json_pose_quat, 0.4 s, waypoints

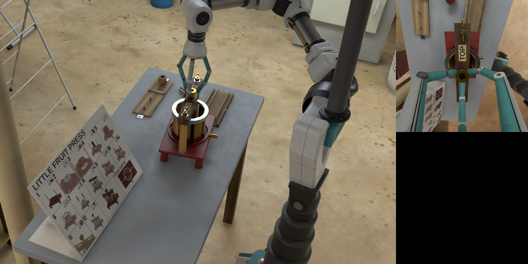R 507 -88 258, -3 9 -100, -98 20 5, 29, tips 0 -21 199, 20 10 199, -17 11 199. Base. Camera -194 1241 1378, 33 -67 -66, -86 -50 7
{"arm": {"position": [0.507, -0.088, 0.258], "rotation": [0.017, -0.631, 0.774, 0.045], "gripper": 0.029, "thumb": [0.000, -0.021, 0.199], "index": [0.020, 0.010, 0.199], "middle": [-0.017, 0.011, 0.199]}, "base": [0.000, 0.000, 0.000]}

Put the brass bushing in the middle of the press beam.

{"arm": {"position": [0.508, -0.094, 0.251], "rotation": [0.050, -0.626, 0.768, 0.127], "gripper": 0.015, "thumb": [0.000, -0.004, 0.194], "index": [-0.003, -0.003, 0.191], "middle": [0.005, -0.003, 0.189]}}
